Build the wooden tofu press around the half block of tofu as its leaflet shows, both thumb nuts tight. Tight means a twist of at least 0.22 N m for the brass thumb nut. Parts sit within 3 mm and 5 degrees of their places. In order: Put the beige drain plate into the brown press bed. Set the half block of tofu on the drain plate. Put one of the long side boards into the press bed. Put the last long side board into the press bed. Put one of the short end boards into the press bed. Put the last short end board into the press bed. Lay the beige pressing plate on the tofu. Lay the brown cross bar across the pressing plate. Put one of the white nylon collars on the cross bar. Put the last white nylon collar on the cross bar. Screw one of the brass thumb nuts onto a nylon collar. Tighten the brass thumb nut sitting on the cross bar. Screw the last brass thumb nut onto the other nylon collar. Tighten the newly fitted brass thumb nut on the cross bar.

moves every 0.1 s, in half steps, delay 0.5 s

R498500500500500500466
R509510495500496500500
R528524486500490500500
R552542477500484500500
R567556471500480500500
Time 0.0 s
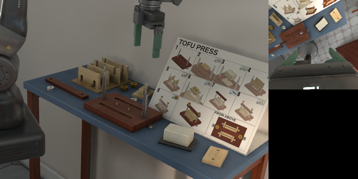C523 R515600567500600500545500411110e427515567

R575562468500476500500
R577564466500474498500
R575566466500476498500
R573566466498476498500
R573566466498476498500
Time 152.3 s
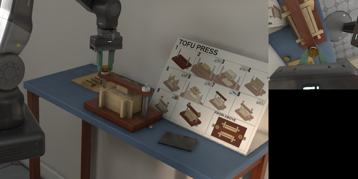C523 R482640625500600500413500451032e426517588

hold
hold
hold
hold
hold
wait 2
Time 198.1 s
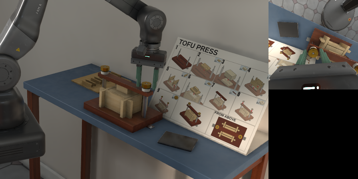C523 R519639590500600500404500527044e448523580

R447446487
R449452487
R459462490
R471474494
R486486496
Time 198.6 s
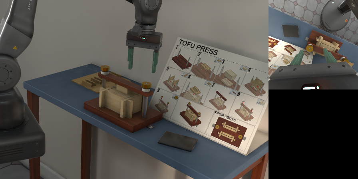C523 R513623589500600500404500526070e436518576

hold
hold
R498500500
hold
hold
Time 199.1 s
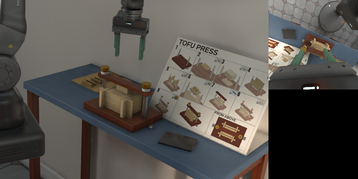C523 R502612586500600500404500527070e421514570

hold
hold
hold
hold
hold
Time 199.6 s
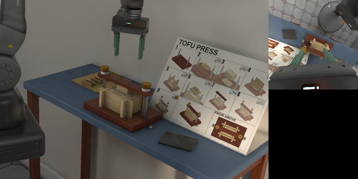C523 R502612586500600500404500527070e420514570

hold
hold
hold
hold
hold
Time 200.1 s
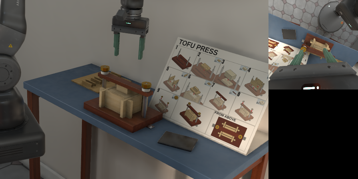C523 R502612586500600500404500527070e420514570

done
